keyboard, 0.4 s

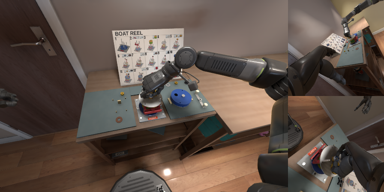R 43 370 320, -7 98 20, -93 1 -36, 7, tips 17 31 106, 18 61 107, 6 45 63, -10 43 56, -22 42 51. L -406 275 146, 40 87 31, -68 50 -53, 96, tips 15 12 123, 21 -106 124, 4 -106 125, -13 -107 122, -28 -104 102. Base. Head -13 40. Camera 461, 3 76 65, 100 -4 0

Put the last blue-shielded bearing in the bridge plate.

R> z3 thumb -1 -16 6 index -3 16 8
